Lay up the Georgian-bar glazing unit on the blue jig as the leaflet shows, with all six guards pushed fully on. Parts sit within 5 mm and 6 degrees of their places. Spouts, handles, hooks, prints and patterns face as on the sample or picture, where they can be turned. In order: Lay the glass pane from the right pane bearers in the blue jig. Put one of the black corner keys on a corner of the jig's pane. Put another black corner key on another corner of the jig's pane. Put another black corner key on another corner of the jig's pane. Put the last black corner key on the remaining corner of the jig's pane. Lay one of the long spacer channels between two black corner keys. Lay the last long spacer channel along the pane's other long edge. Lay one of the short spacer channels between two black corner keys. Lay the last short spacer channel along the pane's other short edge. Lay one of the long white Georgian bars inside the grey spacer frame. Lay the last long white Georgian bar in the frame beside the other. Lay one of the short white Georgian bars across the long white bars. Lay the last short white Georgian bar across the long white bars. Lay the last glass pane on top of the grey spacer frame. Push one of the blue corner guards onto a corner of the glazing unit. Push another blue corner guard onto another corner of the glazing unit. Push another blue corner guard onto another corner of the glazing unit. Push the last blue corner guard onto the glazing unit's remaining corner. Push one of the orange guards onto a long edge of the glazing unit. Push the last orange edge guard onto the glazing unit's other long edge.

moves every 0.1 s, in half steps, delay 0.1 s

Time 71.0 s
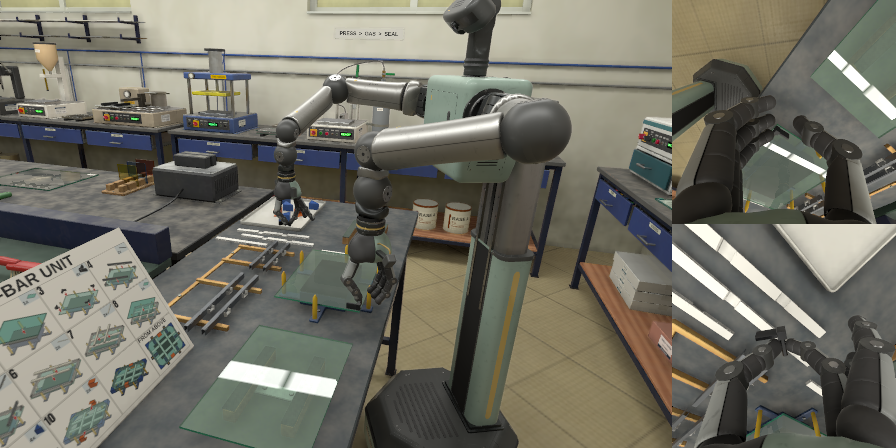C520 R464627592502600501581497558001t500489644i523578645m500508646r477584643e502520644 L521615451500600500405500468020t500520644i523482646m500482646r477481646e578520413

R565486401498460499500
R564488398498460499500e485486428
R563492400500460500500
R562498405500462500500
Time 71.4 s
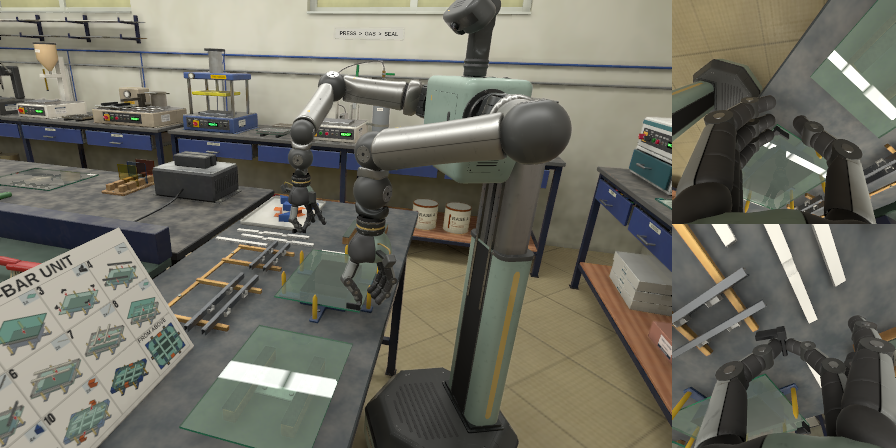C520 R480624567501600502557497582001t500489644i523578645m500508646r477584643e498516627 L521615451500600500405500468020t500520644i523482646m500482646r477481646e578520413

R558504411498464499500
R548510429498472499500
R536510449500480500500
R520508475500488500500
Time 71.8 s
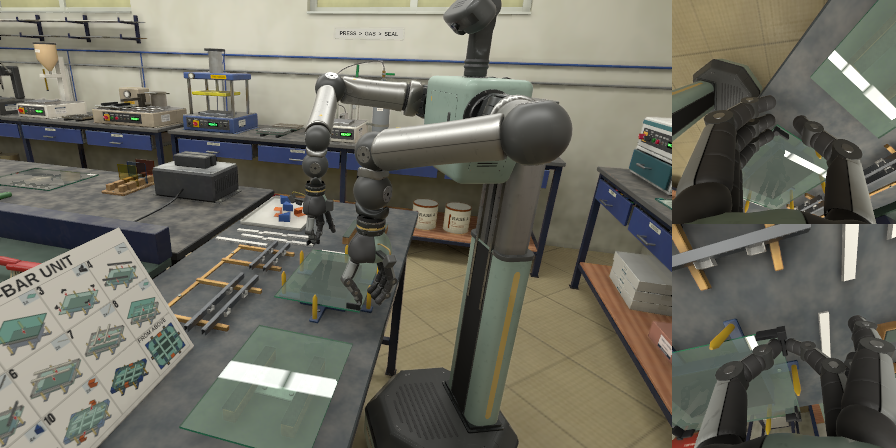C520 R489626551501600503539497592001t500489644i523578645m500508646r477584643e497518615 L521615450500600500405500468020t500520644i523482646m500482646r477481646e578520413

R509506491
hold
R502500501
hold
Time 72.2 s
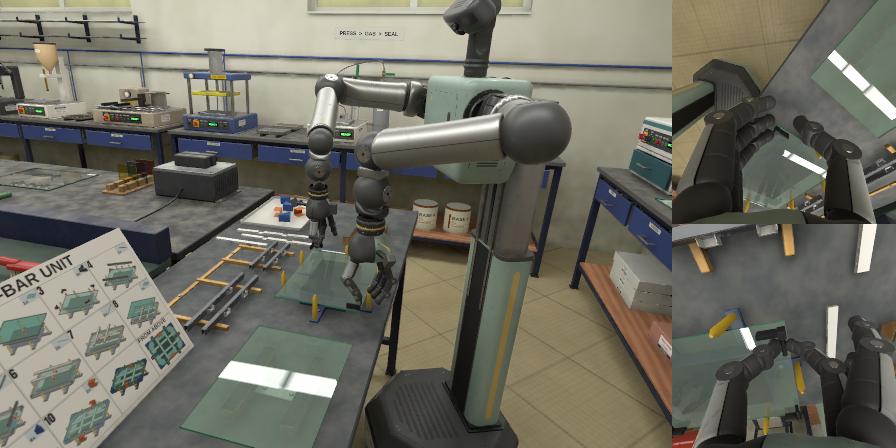C520 R491627549501600503536497593001t500489644i523578645m500508646r477584643e497519611 L521615451500600500405500468020t500520644i523482646m500482646r477481646e578520413

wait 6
R502498504
hold
hold
R500500503
hold
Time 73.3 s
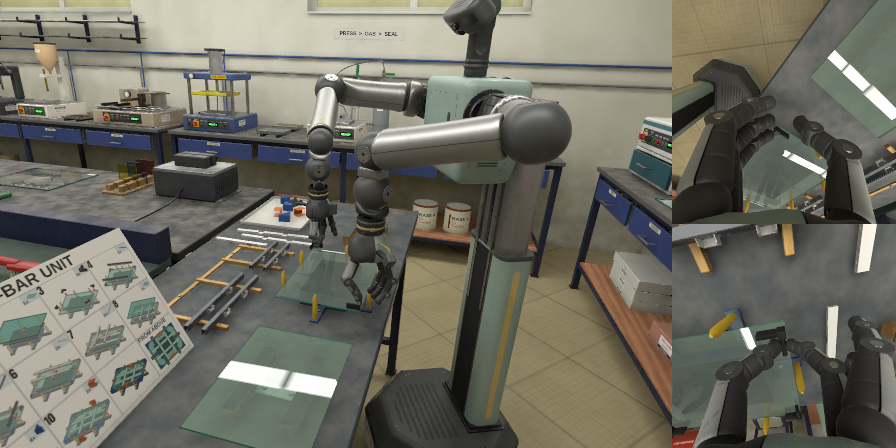C520 R491627549501600503536497593001t500489644i523578645m500508646r477584643e497519611 L521615451500600500405500468020t500520644i523482646m500482646r477481646e578520413

hold
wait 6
R503498502500498500500
R503500502503498500500
R502504501503498500500
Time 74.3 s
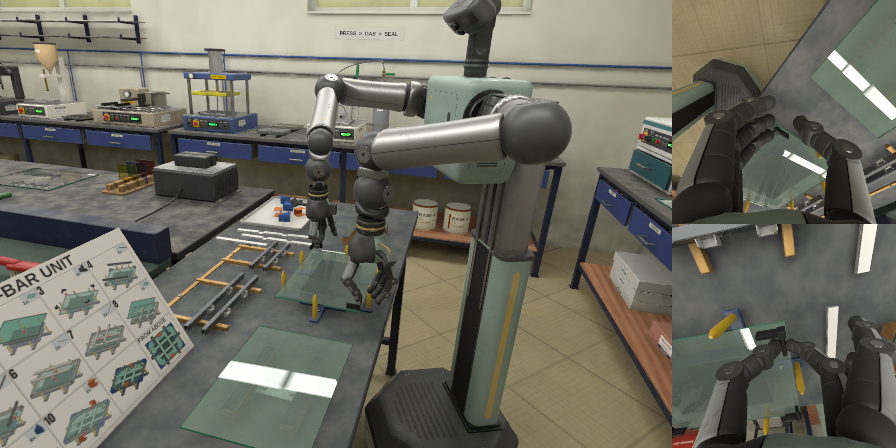C520 R491627549501600503535497594001t500489644i523578645m500508646r477584643e497519610 L521615451500600500405500468020t500520644i523482646m500482646r477481646e578520413

R503506500503498500500
R504508501503498500500
R503508502503498500500
R502506501
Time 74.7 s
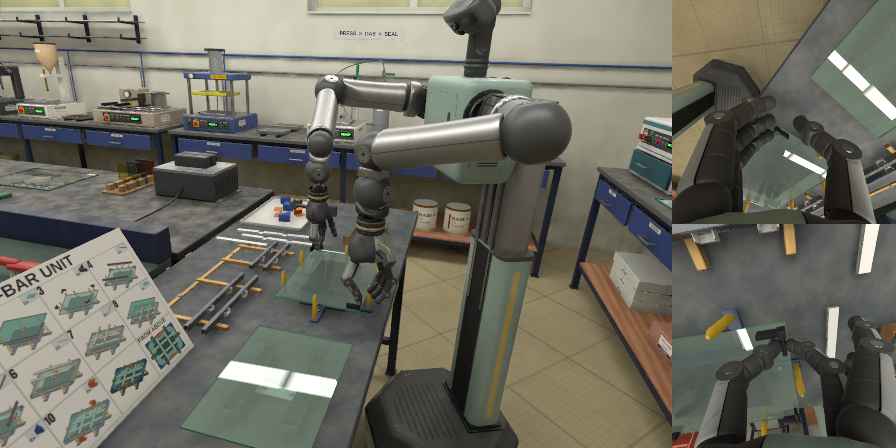C520 R491629549502600506533494594001t500489644i523578645m500508646r477584643e497520608 L521615451500600500405500468020t500520644i523482646m500482646r477481646e578520413

R502504501
hold
hold
hold
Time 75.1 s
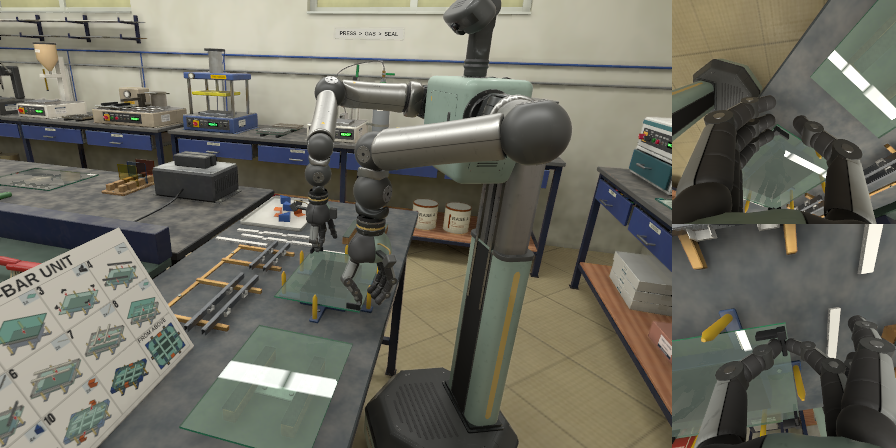C520 R491630548502600506533494594001t500489645i523578645m500509646r477584643e497521607 L521615451500600500405500468020t500520644i523482646m500482646r477481646e578520413

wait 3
Rt500504499m500494498r500502499
Rt500499500m500499500r500501500
Rm500501500
hold
Rt500499499m500501499r500499500
Rt500499500i500502499m500501500r500501500
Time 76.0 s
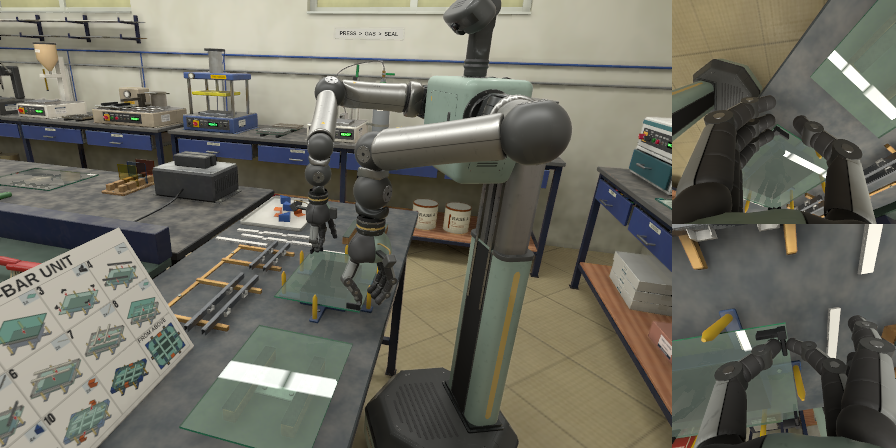C520 R491630548502600506533494594005t500488645i523578645m500510647r477585643e497520607 L521615451500600500405500468020t500520644i523482646m500482646r477481646e578520413

Rt500495500i500504498m500505500r500504498
Rt500496500i500504498
Ri500510494r500507495
Ri500514492r500506496
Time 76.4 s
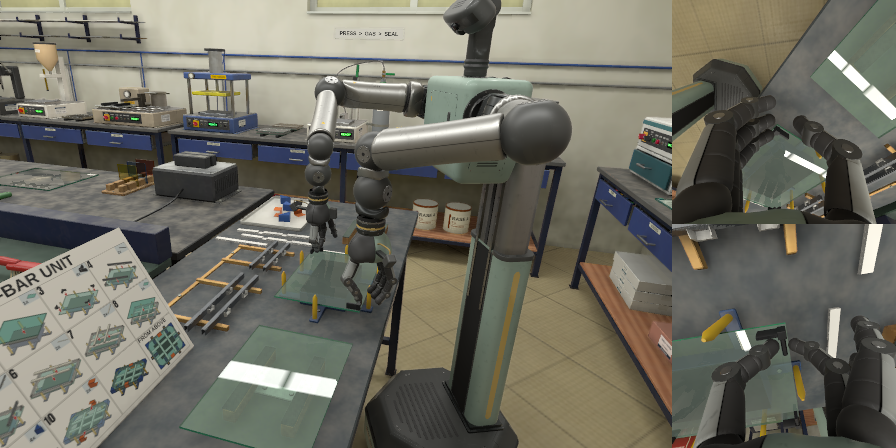C520 R491630548502600506533494594012t500484645i523582643m500514647r477588641e497520607 L521615451500600500405500468020t500520644i523482646m500482646r477481646e578520413

R502496504i500513491r500511491
R502492504i500512491
R502484501i500505496r500506495
R502474501r500505496
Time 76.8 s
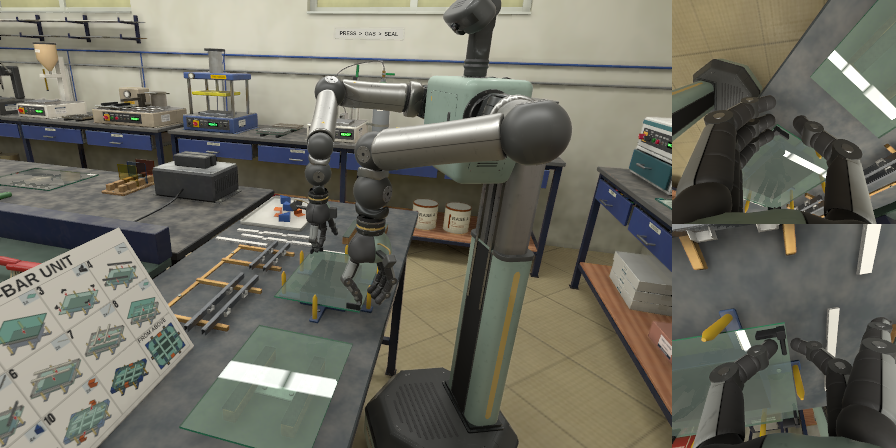C520 R491629549502600506533494594014t500483645i523595636m500515647r477594637e497520608 L521615451500600500405500468020t500520644i523482646m500482646r477481646e578520413

R502466501r500505496
R502460501i500504496r500504497
R503462502i500504496r500504497
R503468502r500504497
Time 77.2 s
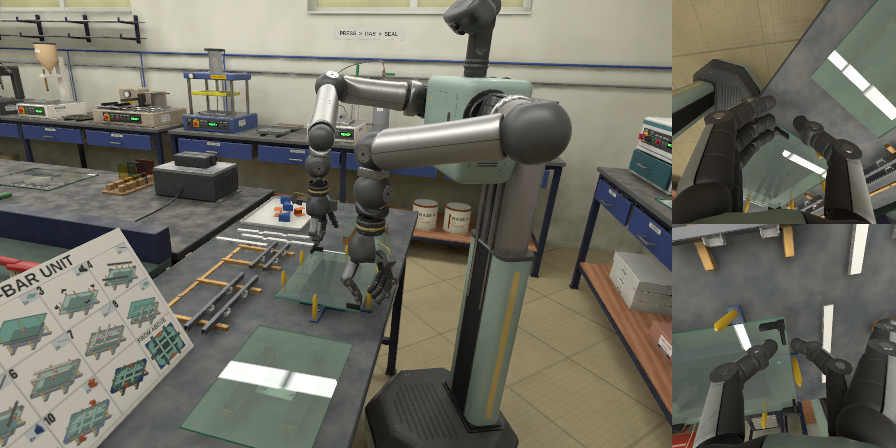C520 R491623548502600506533494594014t500483645i523599632m500515647r477597634e498516609 L521615451500600500405500468020t500520644i523482646m500482646r477481646e578520413

R500480503i500502498r500504496
R500490503r500504496
hold
Ri500505495
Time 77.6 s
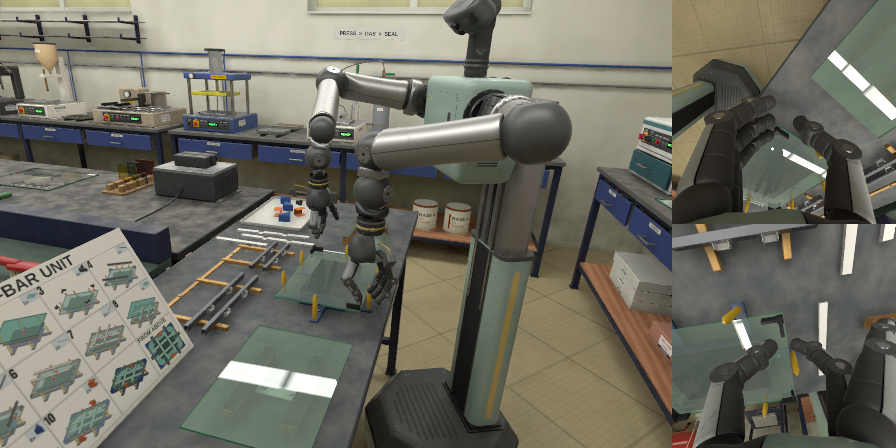C520 R491618549502600506533494594014t500483645i523597634m500515647r477601630e498513610 L521615451500600500405500468020t500520644i523482646m500482646r477481646e578520413

hold
Rt500497501i500504496m500503501r500499501
Rt500483506i500497502m500517505r500492507
Rt500466506i500492506m500538505r500482513
Rt500451501i500485509m500541502r500476515
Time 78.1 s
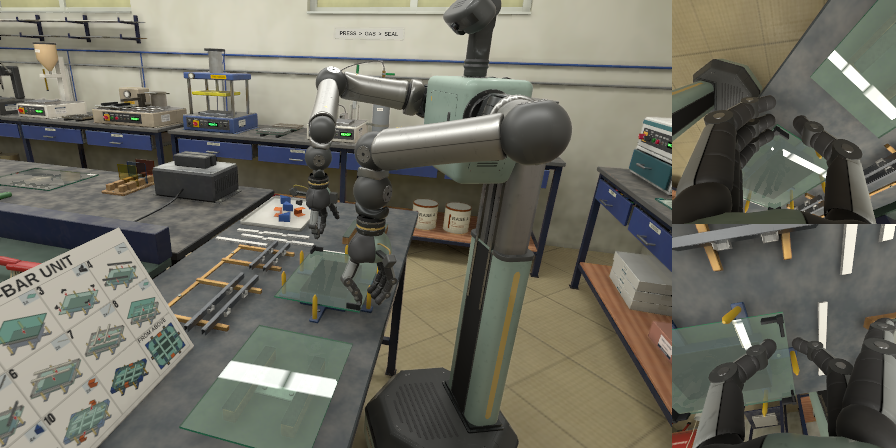C520 R491618549502600506533494594032t500475648i523594636m500525650r477598633e498513610 L521615451500600500405500468020t500520644i523482646m500482646r477481646e578520413

Rt500455495i500482508m500539496r500479511
Rt500469494i500487505m500526494
hold
hold
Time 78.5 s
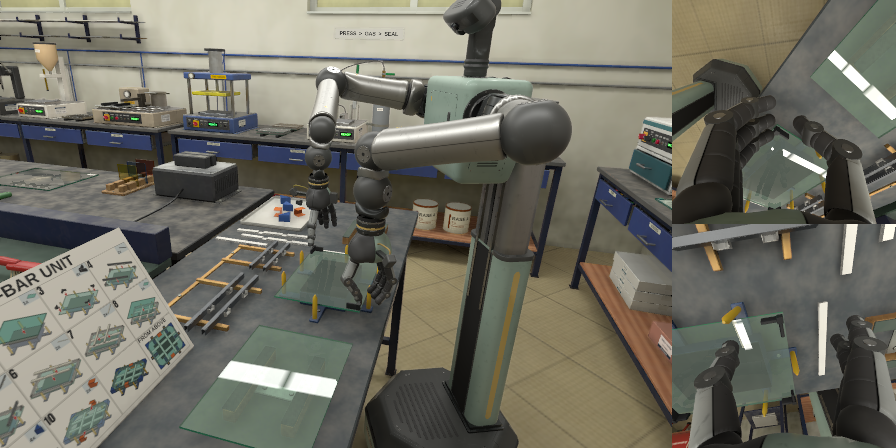C520 R491618549502600506533494594118t500431647i523575647m500567649r477576646e498513610 L521615451500600500405500468020t500520644i523482646m500482646r477481646e578520413

Rm500503499
R500498507500502500500t500502499i500497500m500497500r500495501
R500496514500508500500t500506499i500493500m500493500r500492500
R498496530499520502500t500509499i500491500m500490500r500490500
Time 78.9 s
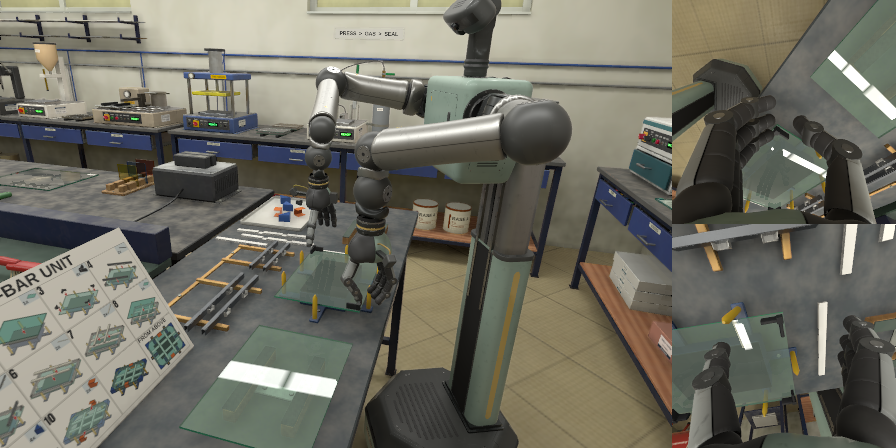C520 R491618549502600506534493594126t500427646i523571647m500571647r477572647e498513611 L521615451500600500405500468020t500520644i523482646m500482646r477481646e578520413

R494496547500532503500t500510500i500490500m500490500r500490500
R489496564499542504500t500509500i500490500m500490500r500490500
R489496575499548504500t500508500i500490500m500490500r500489500e505498572
R488498582499554504500t500506500i500489500m500489500r500489500e509500577
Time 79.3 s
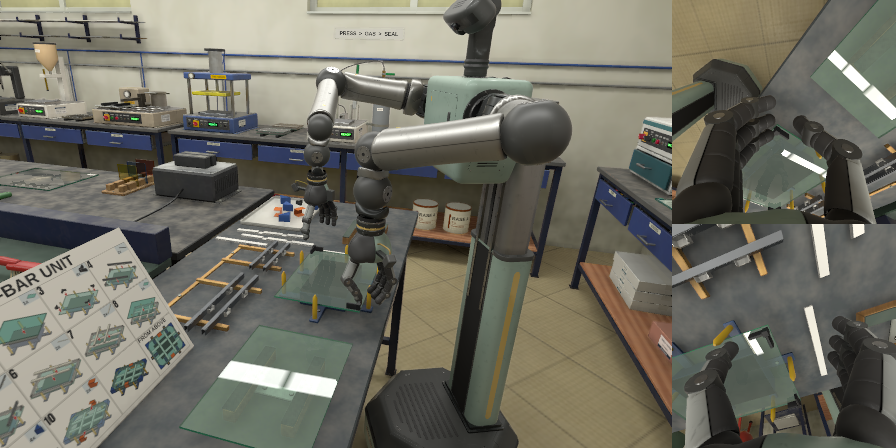C520 R489618560501600505557495582102t500438646i523559647m500558647r477558647e499513624 L521615451500600500405500468020t500520644i523482646m500482646r477481646e578520413

R487498584499556504500t500506500i500489500m500489500r500489500e513504575
R487500584499556502500t500507500i500489500m500489500r500489500
R484500584499558502500t500508500i500489500m500489500r500489500
R484500584500558503500t500509500i500489500m500489500r500488500
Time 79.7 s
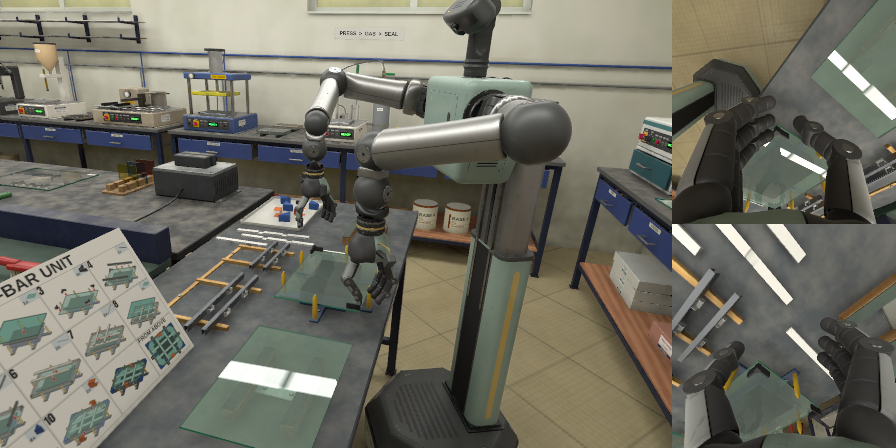C520 R486618578501600504586497551082t500445646i523546647m500545647r477545647e502515642 L521615451500600500405500468020t500520644i523482646m500482646r477481646e578521413

R488502582500556503500t500509500i500488500m500489500r500488500
R488504582499554504500t500510499i500488500m500489500r500488500
R487504584499556504500t500510500i500488500m500488500r500488500
R488504582499556502500t500510500i500488500m500488500r500488500e533506557
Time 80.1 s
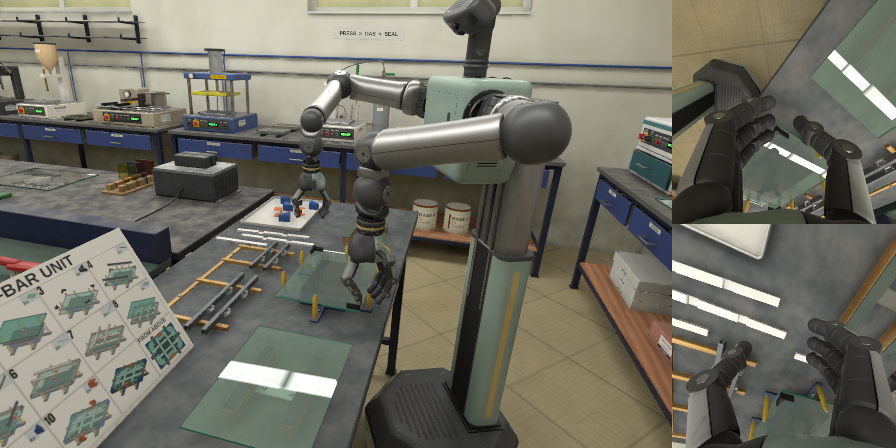C520 R482618596500600503599500510059t500455645i523532647m500532647r477531647e509517657 L521615451500600500405500468020t500520644i523482646m500482646r477481646e578521413

R486504583499556502500t500510500i500488500m500488500r500488500
R485504580499554502500t500511500i500489500m500494500r500494500
R487508581499554502500t500511500i500494500m500494500r500494500
R487508581499556502500t500512500i500496500m500495500r500496500
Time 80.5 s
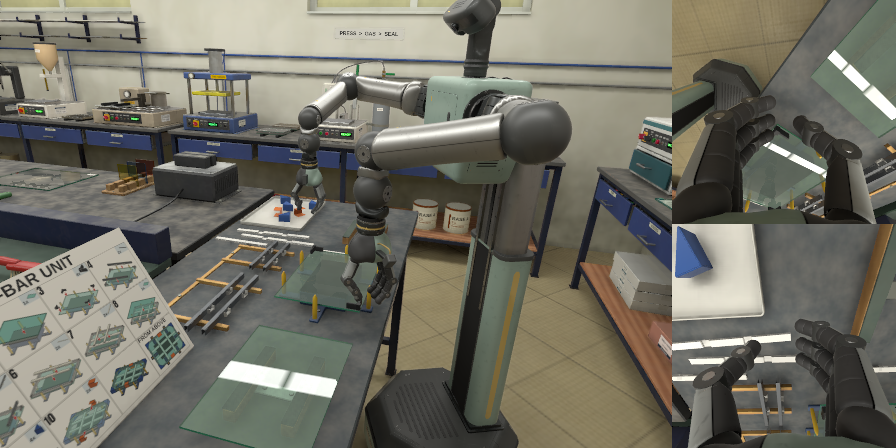C520 R478620613500600501595500468036t500466646i523518647m500520647r477519647e518519670 L521615451500600500405500468020t500520644i523482646m500482646r477481646e578521413

R487508584499556502500t500512500
R487506581499554502500t500507499m500498499
R486508578499554502500t500504498i500497499m500497499r500497499e529508528
R487510581499556502500t500502500i500500499m500499500r500499500e527502524
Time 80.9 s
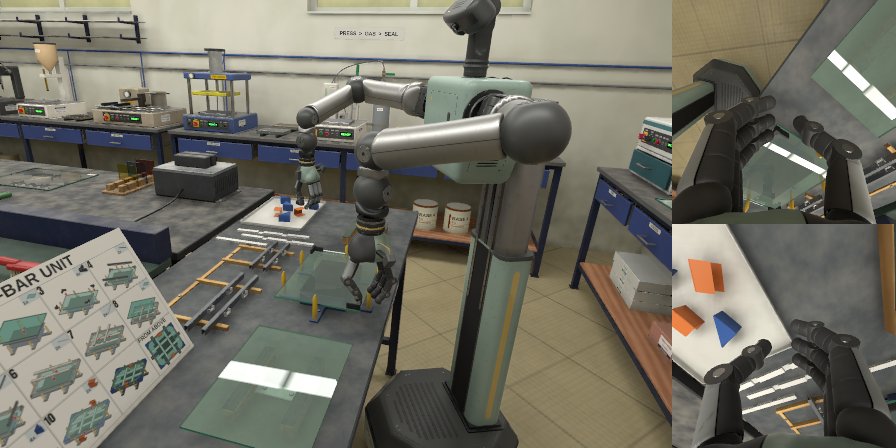C520 R476621629500600500577500436021t500477645i523516647m500516647r477516647e524522677 L521615451500600500405500468020t500520644i523482646m500482646r477481646e578521413

R487510581499556502500t500505500e527506524
R488510580499554502500t500503500i500499500m500499500r500499500
R488510580499554502500t500506498i500497500m500497499r500497499
R487510581499556502500t500502500i500500501m500501500r500501500
